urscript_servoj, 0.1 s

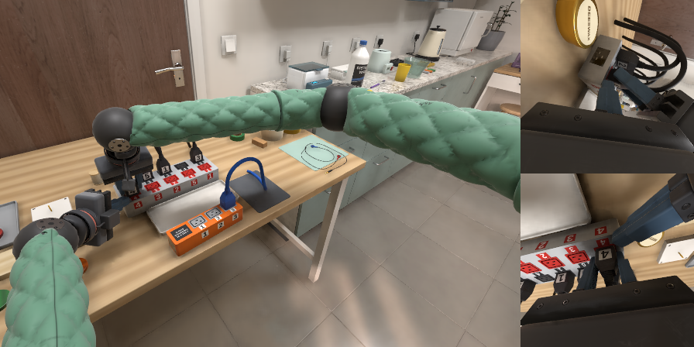R joints 70 63 -72 89 60 -83 74, 862 -597 74, 25 -27 -93, 74 67 0, 33. L joints 69 -21 -72 32 122 -45 -164, 861 -551 62, -8 -93 -36, -3 -36 93, 0. Torso joints 613. Camera 510 -87 511, 2 -81 -59, -100 -6 4
servoj([1.2304, 1.1055, -1.2617, 1.5596, 1.0511, -1.4515, 1.2847]) # right
rq_move(179) # right
servoj([1.2060, -0.3669, -1.2612, 0.5643, 2.1361, -0.7919, -2.8679]) # left
rq_move(255) # left
set_torso([0.613])

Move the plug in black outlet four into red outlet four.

servoj([1.2105, 1.0964, -1.2664, 1.5421, 1.0545, -1.4334, 1.2820]) # right
rq_move(209) # right
servoj([1.2081, -0.3742, -1.2656, 0.5479, 2.1341, -0.7982, -2.8650]) # left
set_torso([0.612])
